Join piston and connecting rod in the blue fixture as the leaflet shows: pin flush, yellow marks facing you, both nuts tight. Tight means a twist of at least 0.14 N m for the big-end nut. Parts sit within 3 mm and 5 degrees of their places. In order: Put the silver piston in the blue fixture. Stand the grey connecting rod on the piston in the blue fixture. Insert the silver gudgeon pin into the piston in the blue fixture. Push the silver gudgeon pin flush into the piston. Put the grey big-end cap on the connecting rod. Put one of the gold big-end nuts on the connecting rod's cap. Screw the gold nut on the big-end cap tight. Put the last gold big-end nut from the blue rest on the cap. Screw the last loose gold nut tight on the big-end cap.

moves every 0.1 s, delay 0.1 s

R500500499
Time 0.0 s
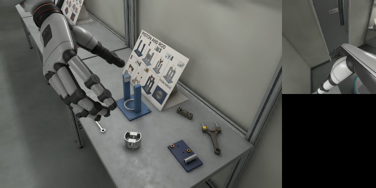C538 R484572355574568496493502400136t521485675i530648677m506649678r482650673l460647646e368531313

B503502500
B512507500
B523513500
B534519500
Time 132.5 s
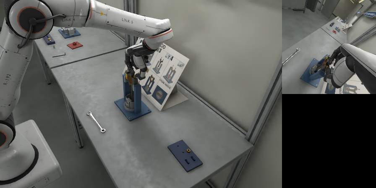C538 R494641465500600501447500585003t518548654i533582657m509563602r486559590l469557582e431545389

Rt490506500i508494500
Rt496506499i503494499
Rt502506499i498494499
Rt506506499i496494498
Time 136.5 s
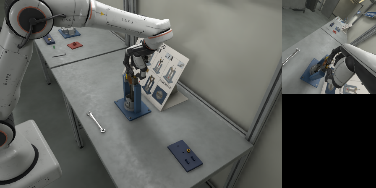C538 R494641465500600501447500585001t515549654i535581657m509563602r486559590l469557582e431545389

Rt497506499i502494499
Rt503506499i497494498
Rt506506499i496494498
hold
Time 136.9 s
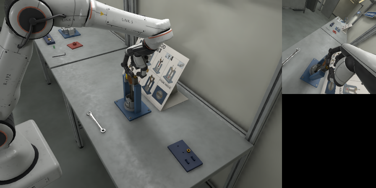C538 R494641465500600501447500585000t513555654i536575656m509563602r486559590l469557582e431545389

Rt505503499i497496498
Rt506503499i496497498
Rt507502498i496497497
Rt507502498i495497497
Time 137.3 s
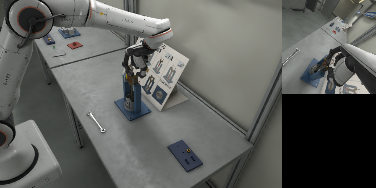C538 R494641465500600501447500585000t516553655i534577657m509563602r486559590l469557582e431545389

Rt507503497i495497497
Rt507504498i495497498
Rt507504498
hold
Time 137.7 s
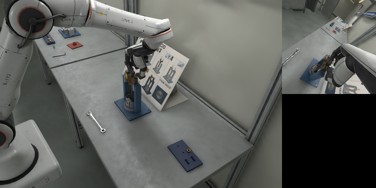C538 R494641465500600501447500585000t523551655i527578657m509563602r486559590l469557582e431545389

Rt503500499i499501500
Rt502497499i499504500
Rt501496499i499505500
Rt497496500i502504500
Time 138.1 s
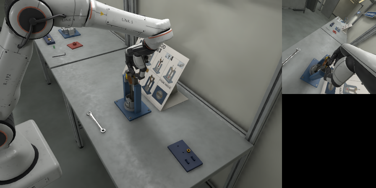C538 R494641465500600501447500585002t525548654i526582657m509563602r486559590l469557582e431545389

Rt491500500i507500500
Rt488504500i511497500
Rt489506500i509495500
Rt495506500i504494500
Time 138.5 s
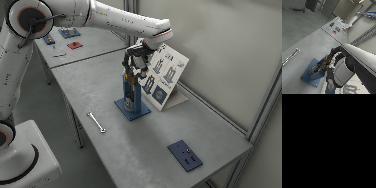C538 R494641465500600501447500585000t513551654i537580657m509563602r486559590l469557582e431545389

Rt501506500i499494499
Rt505507499i496493498
Rt506505499i496495498
Rt505503499
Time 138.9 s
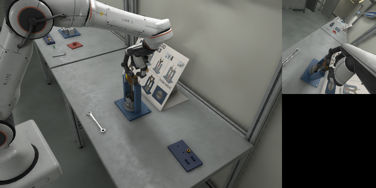C538 R494641465500600501447500585000t513556655i536575657m509563602r486559590l469557582e431545389

Ri497497498
Rt506502498i496497497
Rt507502498i495497497
Rt508502497i495497497
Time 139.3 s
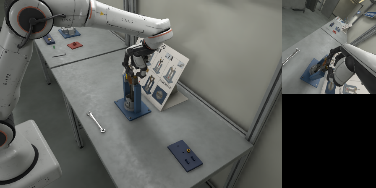C538 R494641465500600501447500585000t518552655i531577657m509563602r486559590l469557582e431545389

Rt508503497i496497497
Rt507504497i496497497
Rt506505498i498496498
Rt503500500i498501500
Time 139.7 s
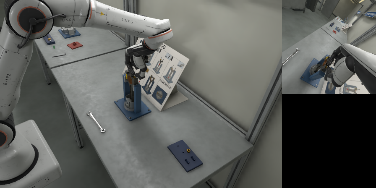C538 R494641465500600501447500585000t524551655i527578656m509563602r486559590l469557582e431545389

Rt502498499i499503500
Rt501495499i499505500
Rt499496500i501504500
Rt493499500i505502500
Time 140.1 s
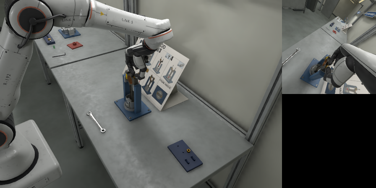C538 R494641465500600501447500585004t525547654i526583657m509563602r486559590l469557582e431545389

Rt489503500i510498500
Rt488506500i511495500
Rt493506500i507494500
Rt499506500i501494499
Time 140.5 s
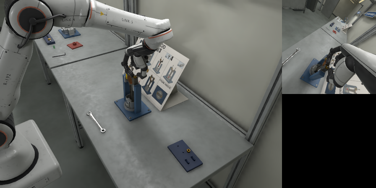C538 R494641465500600501447500585000t512553654i539578657m509563602r486559590l469557582e431545389

Rt503506499i496494498
Rt505506499i495494498
Rt505503499
R500500499i497496499
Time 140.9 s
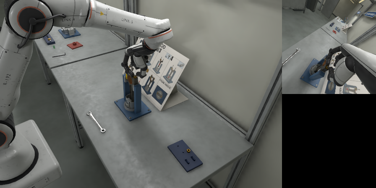C538 R494641465500600501447500585000t513555655i536575657m509563602r486559590l469557582e431545389

Rt506502498i496497498
Rt507502498i496497497
Rt508502498i495497497
Rt508503498i495497497
